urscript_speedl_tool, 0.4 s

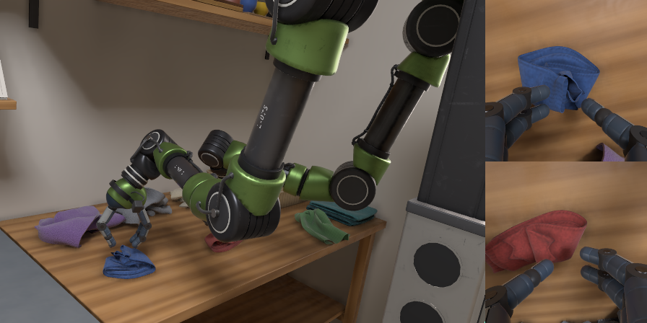R -12 456 1149, -12 99 11, -72 -1 -70, 29, tips 0 -22 145, 12 23 146, -12 23 146. L -224 460 962, 0 100 0, -89 0 -45, 34, tips 0 25 144, 12 -26 146, -12 -25 146. Base. Camera 533, 3 23 97, 99 -13 0

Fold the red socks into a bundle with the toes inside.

speedl(in_tool([0.006, 0.012, 0.027, -0.01, -0.06, 0.39]), a=5) # right
rq_move(201) # right
set_thumb([0.000, -0.007, 0.004]) # right
set_index([0.000, -0.001, 0.003]) # right
set_middle([0.000, -0.001, 0.003]) # right
speedl(in_tool([0.000, 0.001, 0.051, 0.00, 0.00, -0.01]), a=5) # left
rq_move(177) # left
set_thumb([0.000, 0.011, 0.003]) # left
set_index([0.000, -0.006, 0.003]) # left
set_middle([0.000, -0.006, 0.003]) # left
set_base([0.000, 0.000, 0.000])
